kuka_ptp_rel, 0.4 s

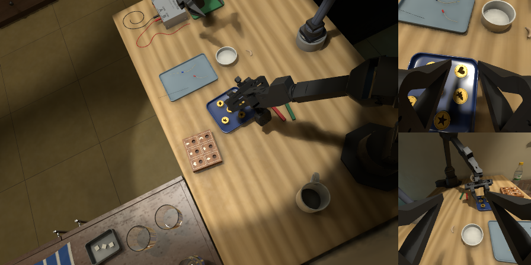R joints 24 2 128 95 74 55, 306 -149 212, -14 98 -10, 99 14 -8, 66. L joints 46 17 115 67 23 88, 347 68 50, 15 -67 -73, -98 -18 -4, 40. Camera 533 509 938, -1 -37 -93, -89 42 -16

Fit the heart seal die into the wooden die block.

L: PTP_REL {A1 -1.08, A2 1.64, A3 0.11, A4 5.64, A5 0.82, A6 -7.22}
